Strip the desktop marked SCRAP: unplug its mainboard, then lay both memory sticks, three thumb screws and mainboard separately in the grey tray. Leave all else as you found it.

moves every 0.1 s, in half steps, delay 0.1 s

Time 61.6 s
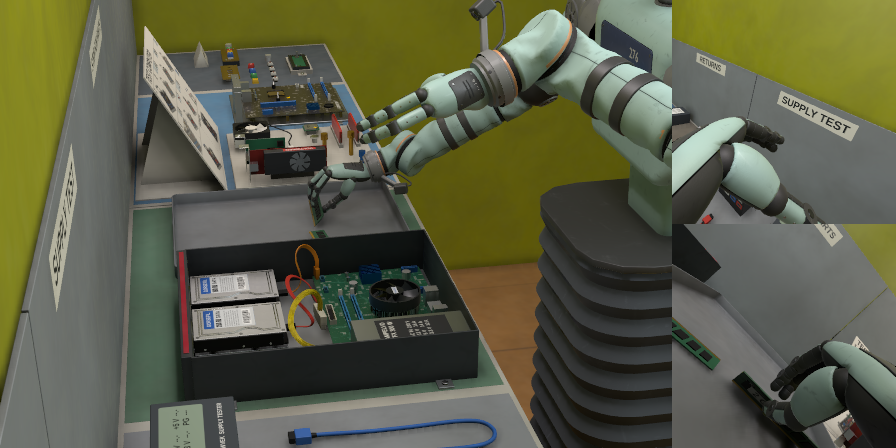C524 R488717760443582491419442488013t513527604i518552606m505552605e592656760 L511602553418546535541504591081t513510603i518411604m503411605e606606509

hold
hold
hold
Rm499501500
hold
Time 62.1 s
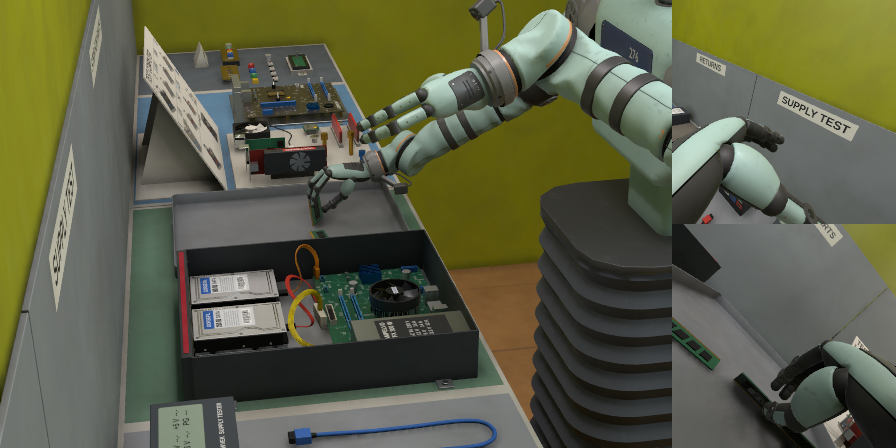C524 R488717760443582491419442488013t512527604i518552606m504552605e592656760 L511602553418546535541504591081t513510603i518411604m503411605e606606509

hold
hold
hold
hold
R520492501
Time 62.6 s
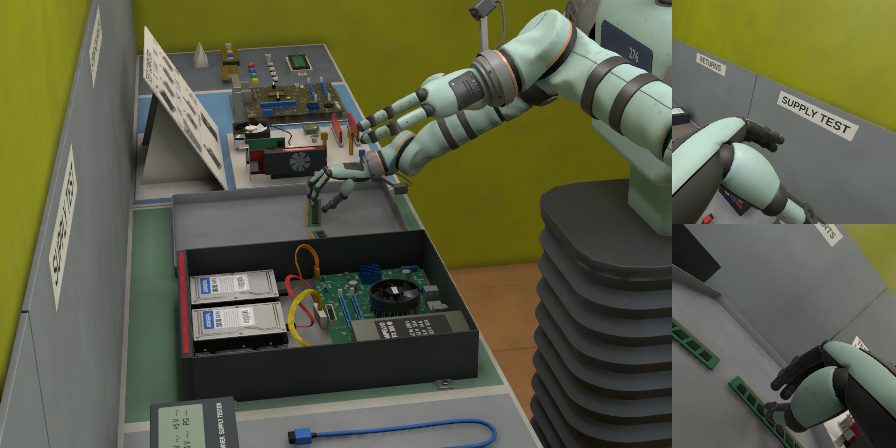C524 R488717760443582491419442488013t512526604i518552606m503553605e592656760 L511602553418546535541504591081t513510603i518411604m503411605e606606509

R535482504500500497500
R531452502502500487500
R519426497503500479500
R509430492503500479500
R503446492503498482500
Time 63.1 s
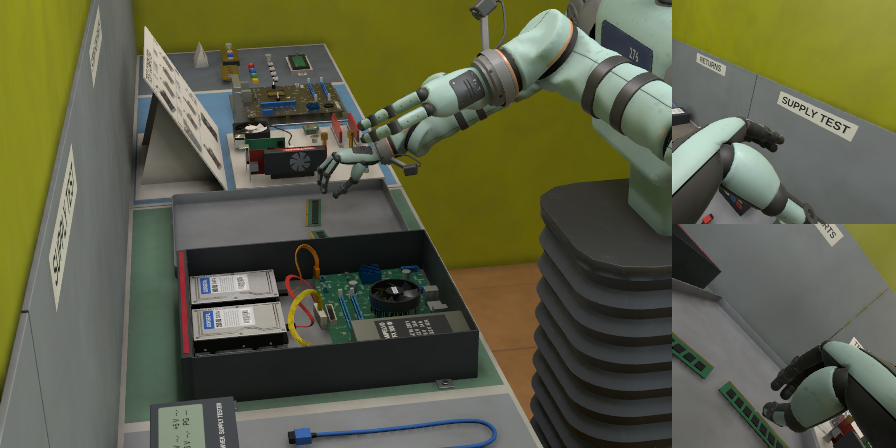C524 R494707760450587493414450487013t512526604i518552606m503553605e599647768 L511602553418546535541504591081t513510603i518411604m503411605e606606509

R502468496
R503488497500500497500
hold
R503496500
hold
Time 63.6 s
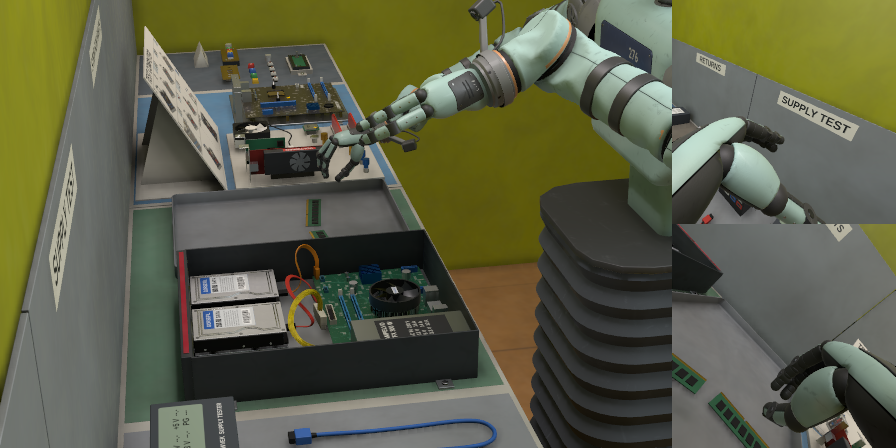C524 R494701759458591494410458487013t512526604i518552606m503553605e597637772 L511602553418546535541504591081t513510603i518411604m503411605e606606509

Rt500496501i499505501m500497498
Rt500485502i498517502m501488488
Rt500472501i496529500m502483473
Rt501468498i496530497m502487464
Rt501476497i497521496m501497472
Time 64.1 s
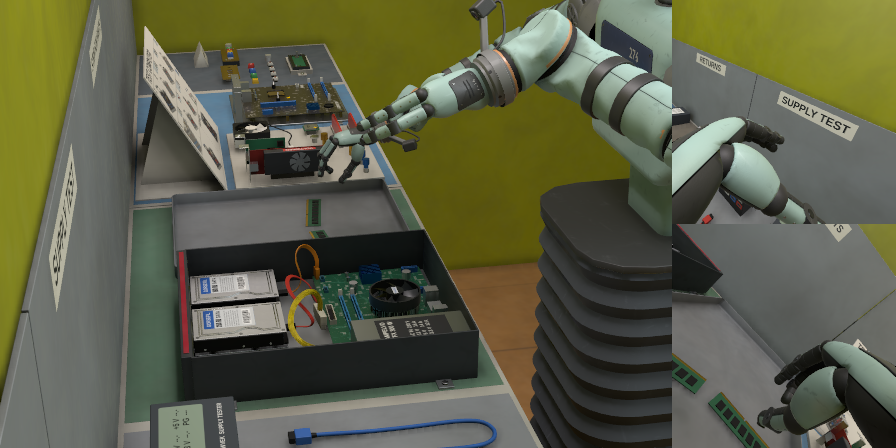C524 R494701759458591494410458487028t512514606i516568608m504541592e597637772 L511602553418546535541504591081t513510603i518411604m503411605e606606509

Rm500501485
Rm500501494
hold
hold
hold
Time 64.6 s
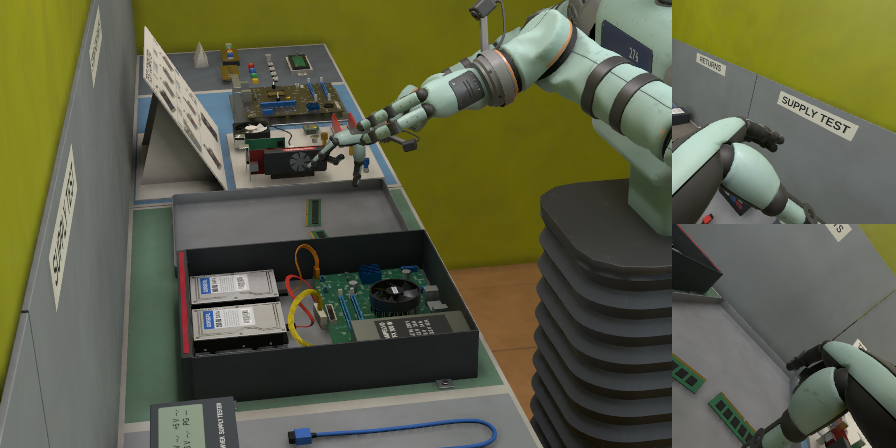C524 R494701759458591494410458487060t513490603i513589604m505537563e597637772 L511602553418546535541504591081t513510603i518411604m503411605e606606509

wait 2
R510492472499502498500t499508501i499492501
R522486441499502496500t499514501i499486501
R531480417500504494500t500515501i500485501
R538478398499504493500t500512500i500487500e535538485
R541476389498504494500t500512500i500487500e528542481
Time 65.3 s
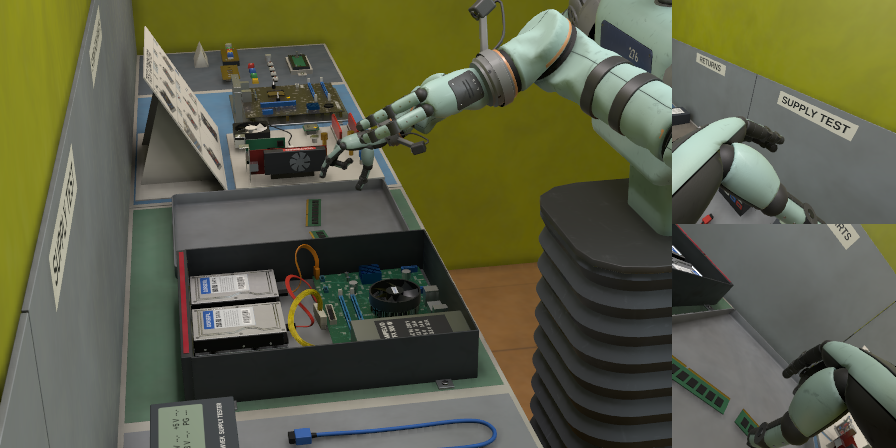C524 R501698742462592495408462489037t513505605i513573605m505537563e605643770 L511602553418546535541504591081t513510603i518411604m503411605e606606509

R540476388498506494500t500513500i500487500e520548474
R539478389499506493500t500512500i500488500
R539478389499504493500t500509500i500493500
R537482388498504491500t500507500i500495500
R536486386499506490500t500503500i500497500
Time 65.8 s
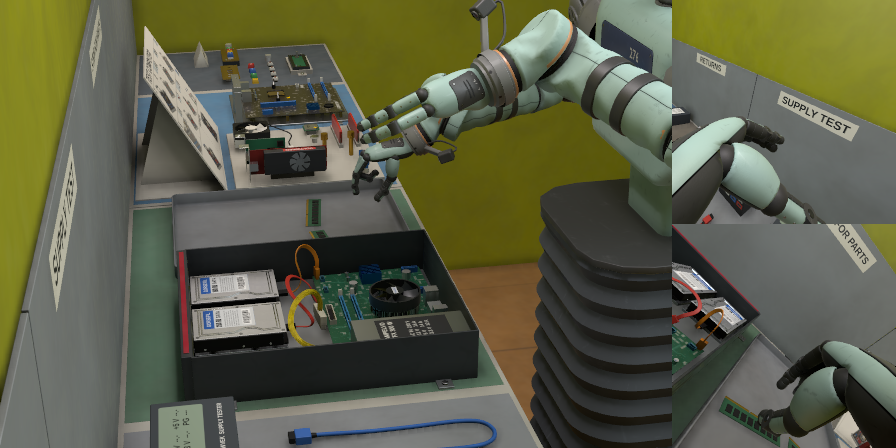C524 R511693714467594495406467495015t513519605i513558605m505537563e608656763 L511602553418546535541504591081t513510603i518411604m503411605e606606509

R533490386499506490500t500500499i500499500e472572426
R530494386498504489500t500510497i501489497m500500499e469570416
R529500384499504487500t500502500i500499500m500500499e470570399
R526504384499504487500t501511497i502489497m500500499e474564385
R526502384497504487500t503522491i504480491m500500497e478552378
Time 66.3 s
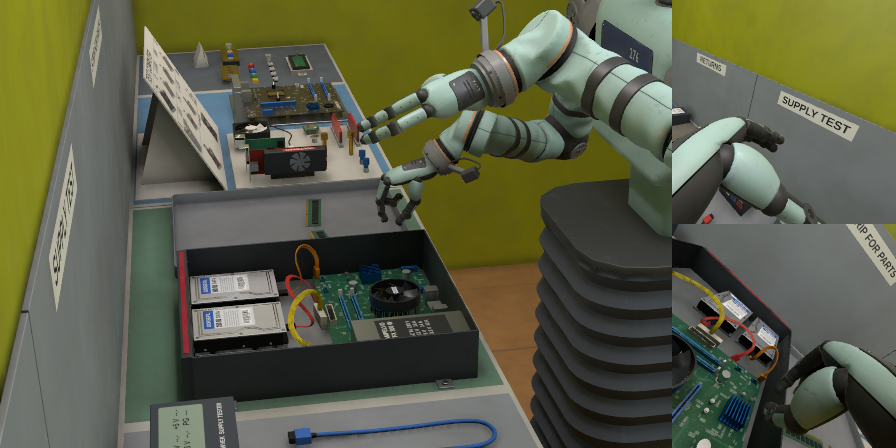C524 R521692678478597496403478501005t513527603i514551604m505537562e600679733 L511602552418546535541504591081t513510603i518411604m503411605e606606509

R527502386498506486500t500497501i499504501m500500501e484540376
R527502386499506487500t499490503e472524392
R526506387499504487500m500500502e457508415
R521524402500506484500e468502421
R515542420503506482500e488500425
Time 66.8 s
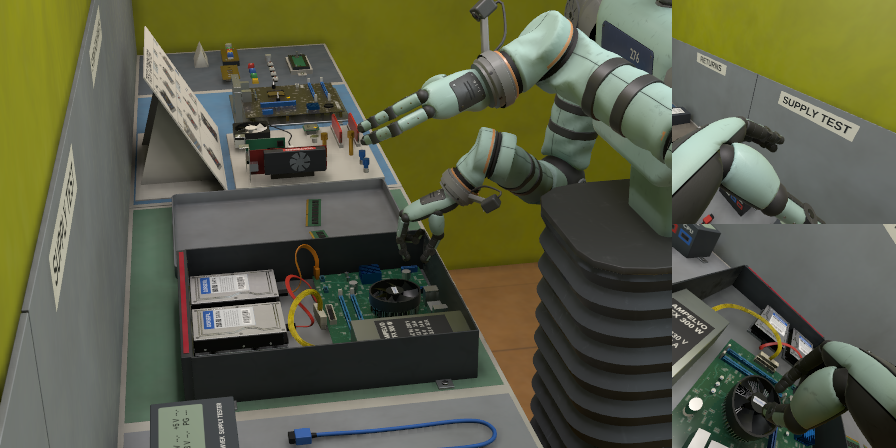C524 R528696647491600497401491507009t513524604i513554605m505537562e593685704 L511602552418546535541504591081t513510603i518411604m503411605e606606509

R512546447504504483500e497500444
R506540471504504489500e499498469
R502522490e498498486
R503504500500500497500e497500497
Re498500501
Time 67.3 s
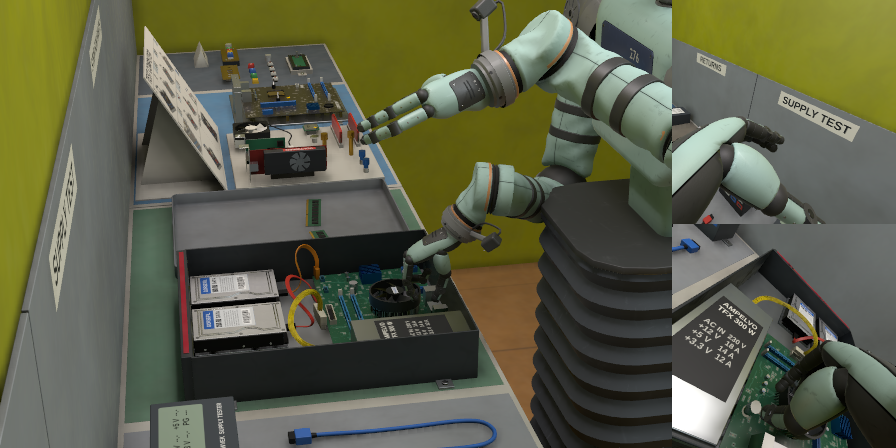C524 R530704639500600500400500509010t513523604i513555605m505537562e592685696 L511602552418546535541504591081t513510603i518411604m503411605e606606509

hold
hold
hold
R501498504
R500498506
hold
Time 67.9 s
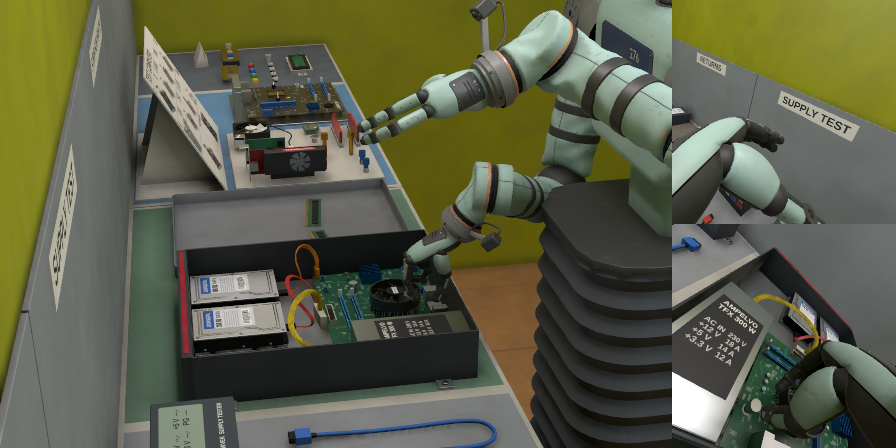C524 R530705639500600500400500509010t513523604i513555605m505537562e592685696 L511602552418545535541504591081t513510603i518411604m503411605e606606509

hold
hold
R501512502
R501528502
R501532502
R503532503498502501500
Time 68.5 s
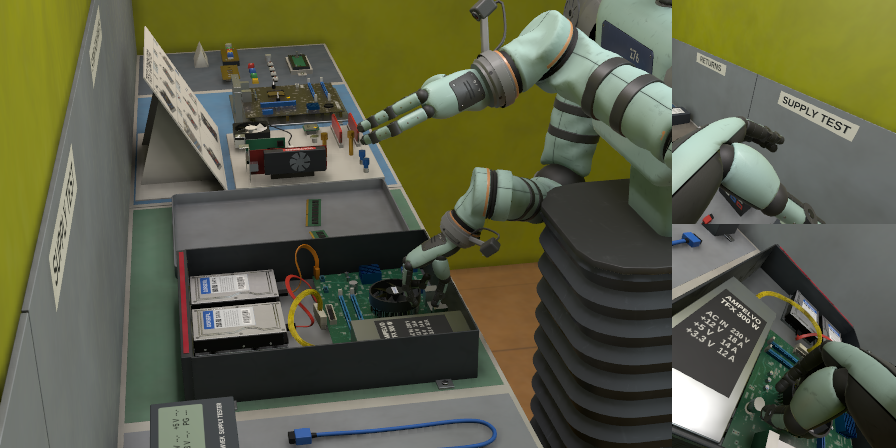C524 R530709639500600501400500509010t513523604i513555605m505537562e592685698 L511602552418545535541504591081t513510603i518411604m503411605e606606509

R501530504
R501524502
R501512502
hold
hold
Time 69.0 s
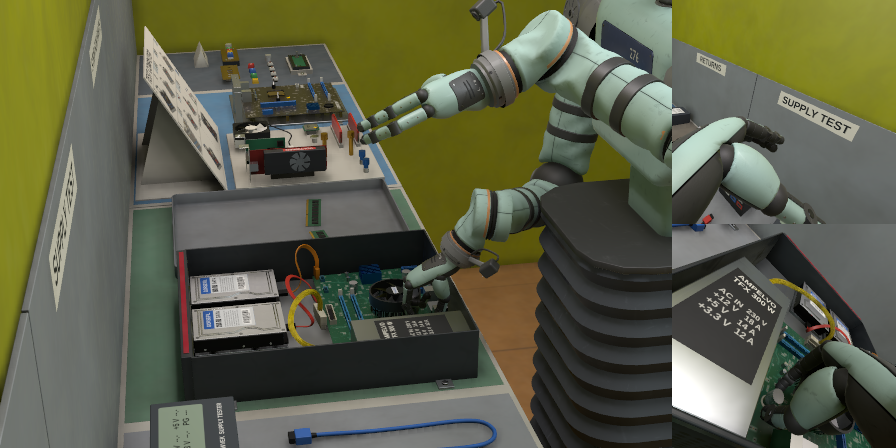C524 R530715639500600500401500510010t513523604i513555605m505537562e592685700 L511602552418545535541504591081t513510603i518411604m503411605e606606509

R499498487
R497498476
R487496485e479496489
R481496503
R489498530
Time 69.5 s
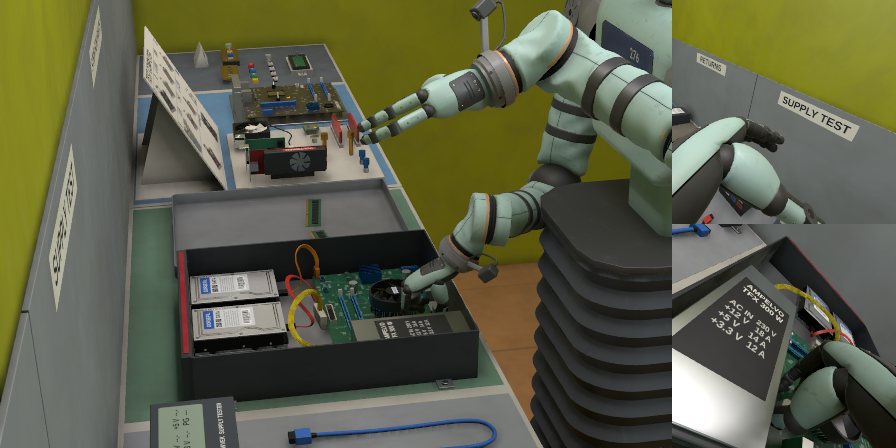C524 R528715636500600500401500510010t513523604i513555605m505537562e588684698 L511602552418545535541504591081t513510603i518411604m503411605e606606509

R505498551
R529498539
R543498513t493505499
R528502478t498502500
R502500453e484498461
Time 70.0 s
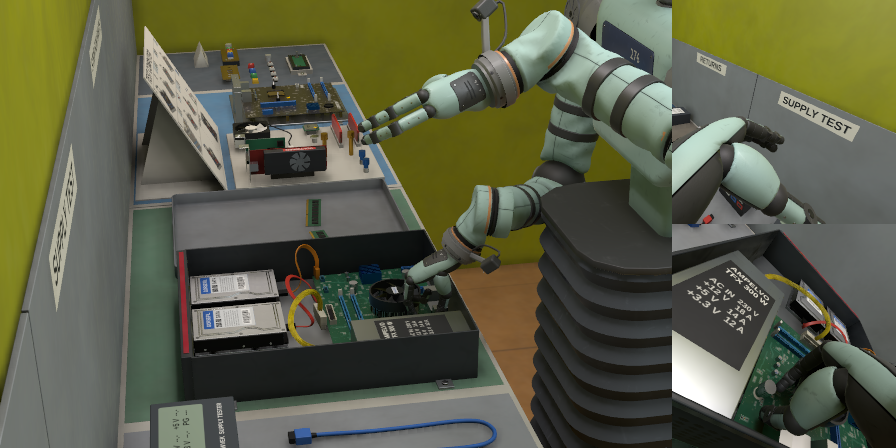C524 R532715642499600500400499510011t513523604i513555605m505537562e594685703 L511602552418545535541504591081t513510603i518411604m503411605e606606509

R477496462
R461496492i501493499
R476496527
R502496551i500499500
R528498542
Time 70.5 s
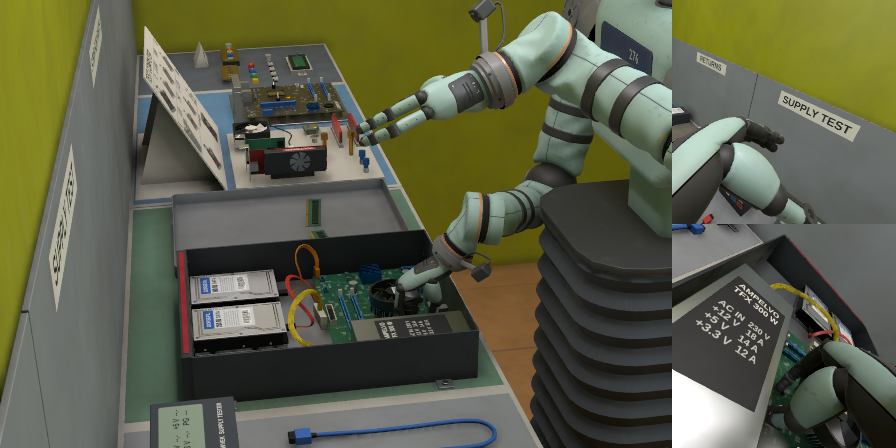C524 R527715639500600500400500510012t517521605i513555605m505537562e590685701 L511602551418545535541503591081t513510603i518411604m503411605e606606509

R543498516t494504499e529504515
R530502476e510500484
R503500452t500501500
R476498460
R461498489i501492499
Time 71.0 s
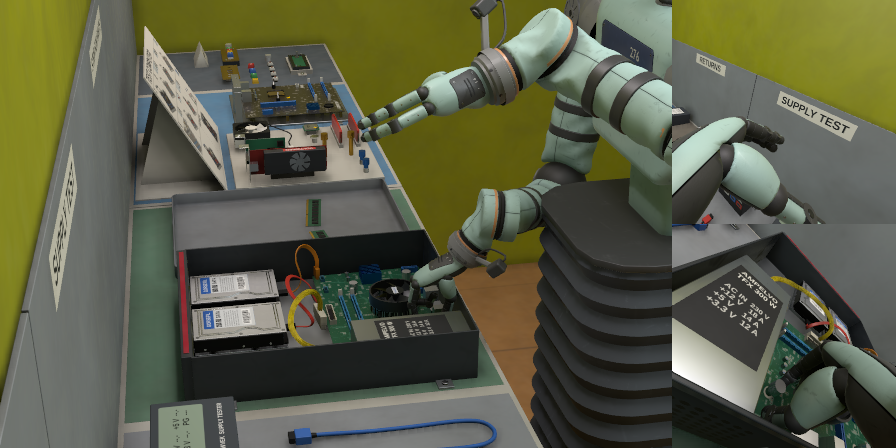C524 R531716637500600500401500510012t512523605i512559606m505537562e591685697 L511602553418546535541504591081t513510603i518411604m503411605e606606509

R477496528i500498500
R502496554
R528496542e523506536
R542498514t494504499
R528502478
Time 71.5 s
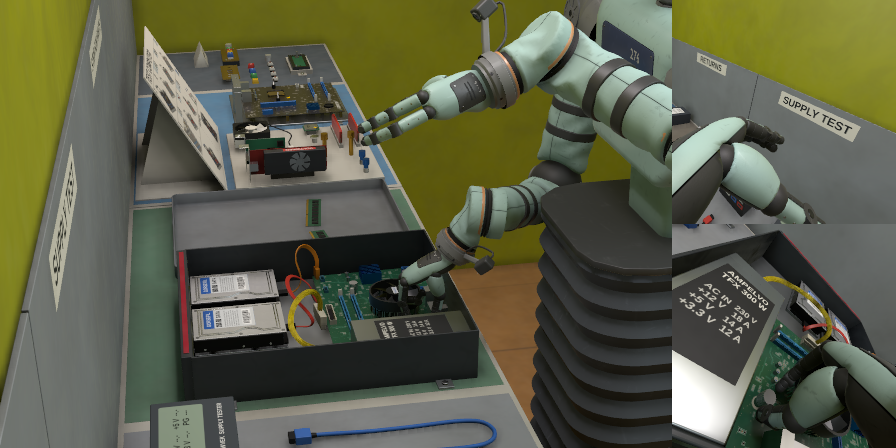C524 R531715642499600500400499510011t514522605i512555606m505537562e593685703 L512602552418545535541504591081t513510603i518411604m503411605e606606509

R503500452t499501500
R476496460
R461496489i501493499
R477496528e481496527
R502496554i500499500
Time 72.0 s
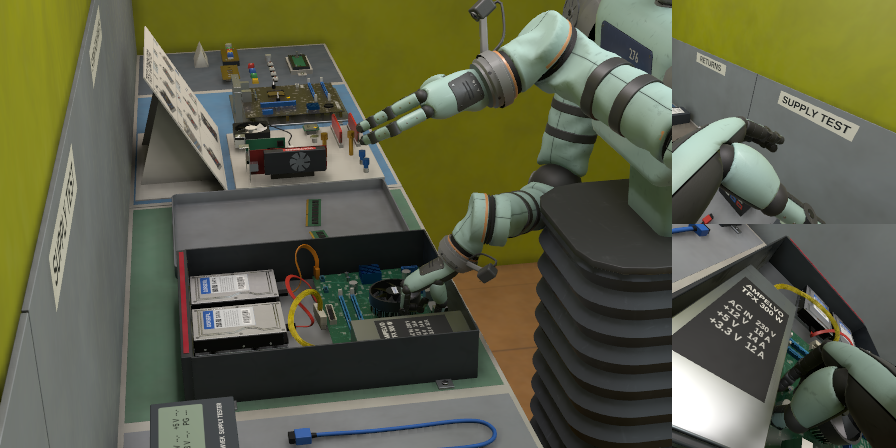C524 R527716636500600500401500510010t512524605i512556606m505537562e590685697 L511602552418546535541504591081t513510603i518411604m503411605e606606509

R528498542
R543498513t494504499
R530502476
R503500452t500501499
R476498460i501498499
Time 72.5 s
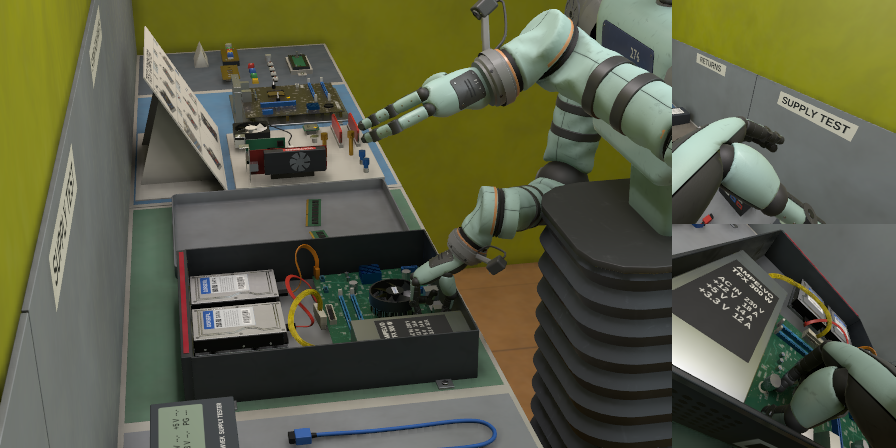C524 R533715641499600500401499510011t512523605i512557606m505537562e594685701 L511602553418545535541504591081t513510603i518411604m503411605e606606509

R461498489i502493498e462494493
R474496528e478498527
R501496552
R530496540i499501500
R543498516t493504500
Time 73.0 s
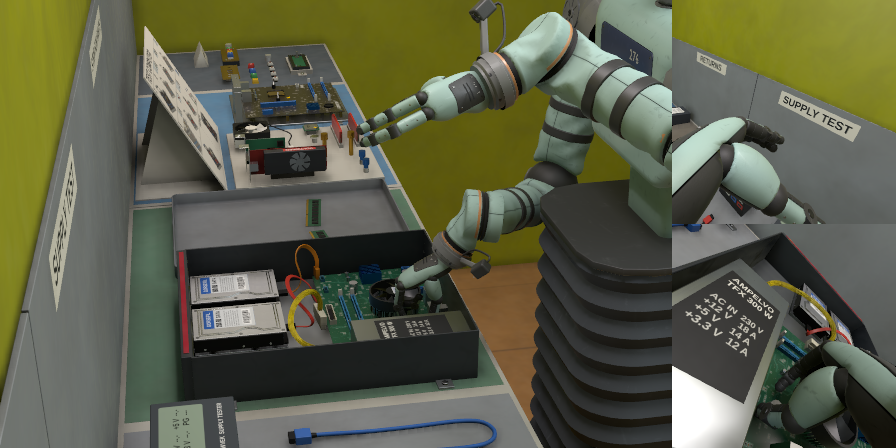C524 R527715640500600500400500510013t519520605i513555605m505537562e590685701 L511602551418545535541504591081t513510603i518411604m503411605e606606509

R530502479
R503500452t499500500
R476496460e468494470
R461496489i501492500
R475496530t501500500i501497500
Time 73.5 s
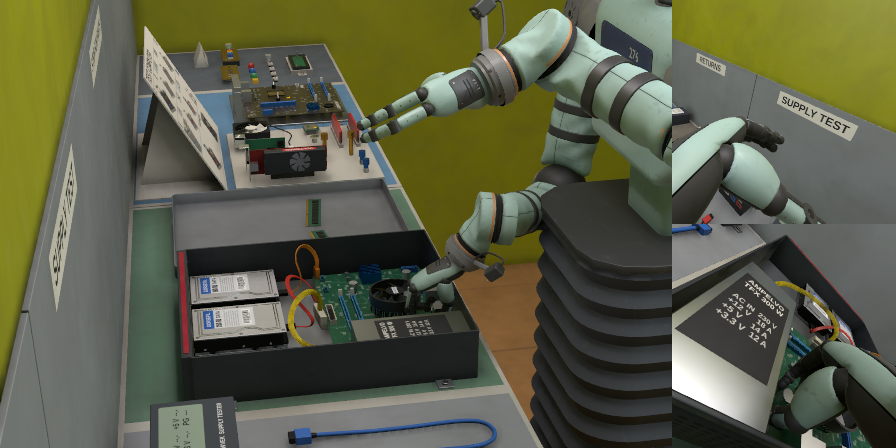C524 R529716636500600500401500510011t512523604i512557605m505537562e589685697 L511602552418546535541504591081t513510603i518411604m503411605e606606509

R501496552
R530498540
R543498513t494505499
R528502478
R502500453t499501500e486496462
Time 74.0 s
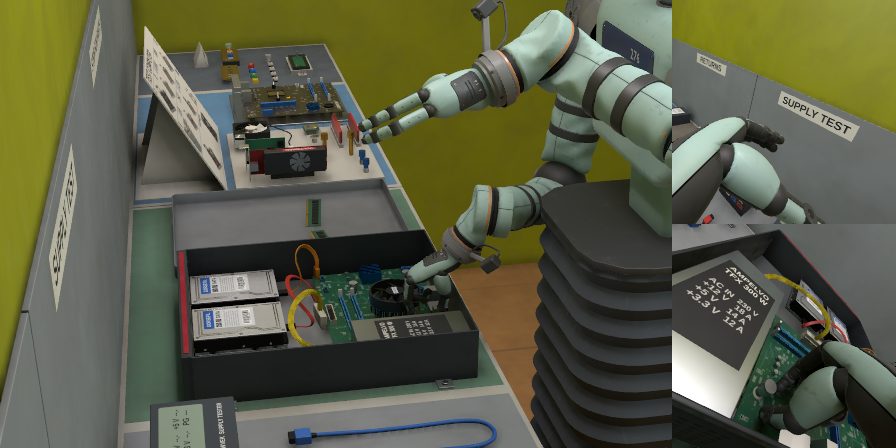C524 R532715642499600500400499510011t513522605i513555605m505537562e594686703 L512602553418545535541504591081t513510603i518411604m503411605e606606509

R476496460
R462496490i501493499
R477498528i500498500
R502496551
R528496542
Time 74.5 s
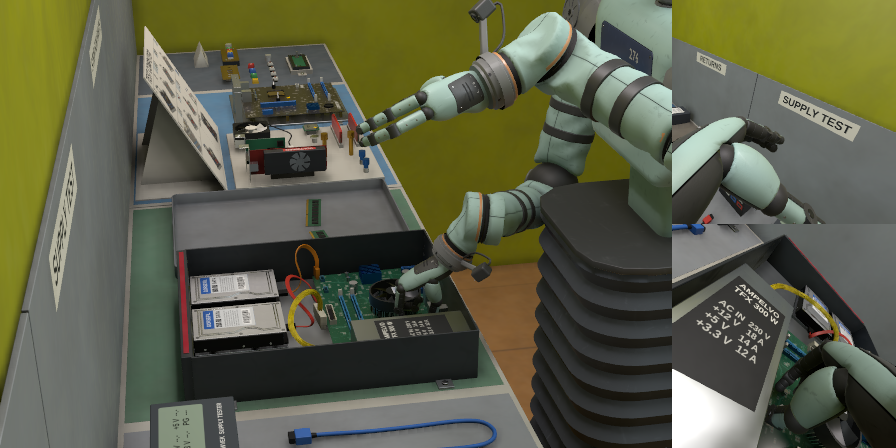C524 R527715638500600500401500510011t515523605i513555605m505537562e589685699 L511602551418545535541503591081t513510603i518411604m503411605e606606509

R542498514t494504499
R530502476e508502482
R503500452t500501500
R476498460
R461498489i501493499
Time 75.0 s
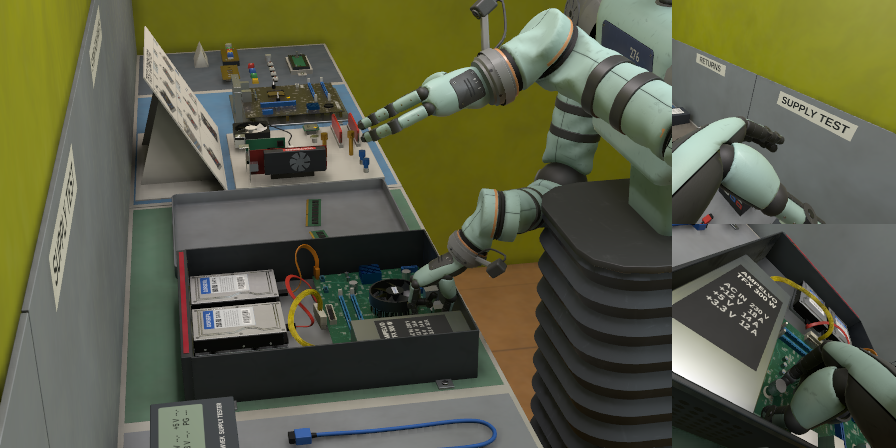C524 R532715638499600500401499510013t512523605i512562606m505537562e593685699 L511602553418546535541504591081t513510603i518411604m503411605e606606509

R477496528
R501494552
R528496542i500501500
R544498514t494504499i500501500e526504514
R530502476
